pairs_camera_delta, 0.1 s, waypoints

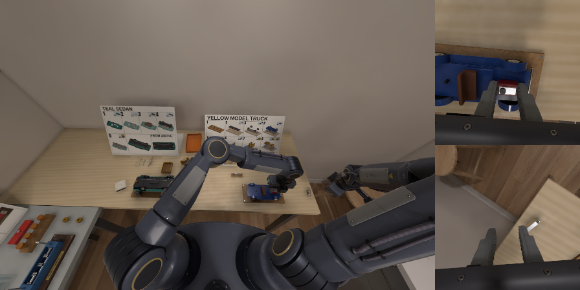R 513 193 678, 24 42 87, -80 60 -7, 31. L 287 225 753, 1 62 78, 100 2 -2, 28. Base. Camera 1583, 0 -63 -78

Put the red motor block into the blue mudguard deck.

R: position x=-1 y=+0 z=+0 rotation rx=+0.2 ry=+0.0 rz=+0.7 | L: position x=+0 y=+1 z=+1 rotation rx=+0.2 ry=-0.3 rz=+0.2 grip=+13 | base forward=+0 left=+0 turn_left=+0.0
